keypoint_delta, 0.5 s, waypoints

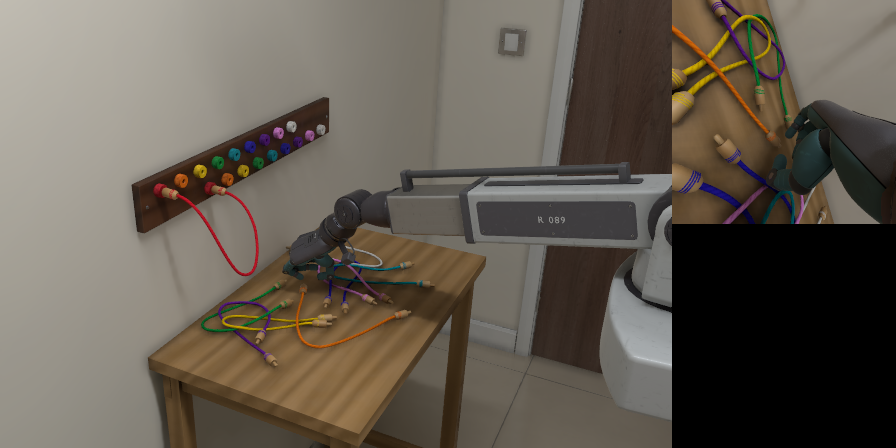R -47 752 1354, 10 92 37, -99 7 8, 12, tips 17 26 104, 17 70 105, 6 36 86, -9 31 78, -18 32 70. Base. Camera 784, 0 42 91, 100 -1 0

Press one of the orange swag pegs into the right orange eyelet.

R483533473501460566510459566t500501500i500500500m500500500r500500499l500500500 B500500500
